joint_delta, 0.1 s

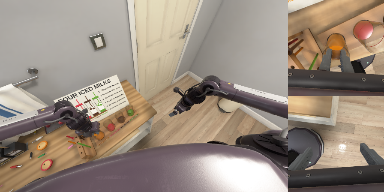R joints 43 79 -62 123 -63 -16 86, 388 -276 166, 20 16 -97, 64 -77 0, 110. L joints 79 65 -111 119 -65 -19 142, 340 264 107, -1 0 -100, 2 -100 -1, 19. Torso joints 805. Base. Camera 126 -13 746, 57 -10 -82, -18 -98 0

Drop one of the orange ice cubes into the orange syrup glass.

L497498499497504498499515 B500500500
